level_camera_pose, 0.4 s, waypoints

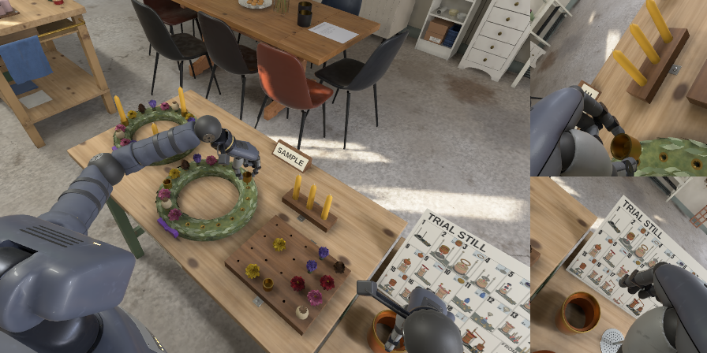R 297 653 226, 0 100 0, 65 0 76, 96, tips 15 -12 123, 21 106 124, 4 106 125, -13 107 122, -28 104 102. L -28 755 704, 0 100 0, -95 0 -31, 14, tips 15 -27 124, 15 -66 125, 7 -45 62, -10 -42 56, -22 -42 51. Base. Camera 869, 3 73 68, 100 -4 0
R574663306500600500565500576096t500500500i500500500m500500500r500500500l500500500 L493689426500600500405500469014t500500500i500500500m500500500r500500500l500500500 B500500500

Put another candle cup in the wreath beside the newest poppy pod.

L481691456500600500405500469000t501492498i501509498
